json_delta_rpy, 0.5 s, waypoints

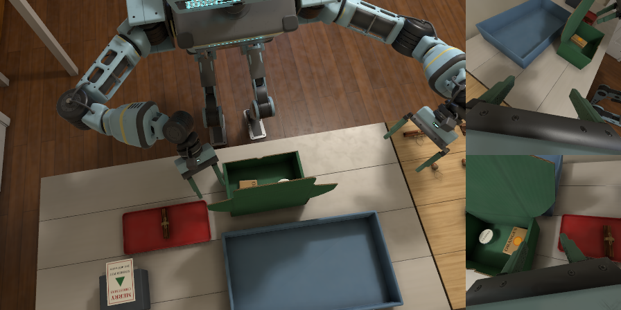R 590 -152 113, 65 24 -72, 35 -94 0, 64. L 604 394 185, 31 -65 -69, -90 -44 0, 110. Base. Camera 888 -96 1104, -36 2 -93, 17 99 -4

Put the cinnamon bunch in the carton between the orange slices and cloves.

{"right": {"position": {"x": 43.9, "y": -162.7, "z": -34.2}, "rotation": {"roll": 0.1, "pitch": 0.5, "yaw": -16.7}, "grip": 0.56}, "left": {"position": {"x": 0.0, "y": -0.1, "z": 0.0}}, "base": {"forward": 0.1, "left": 0.0, "turn_left": 0.0}}
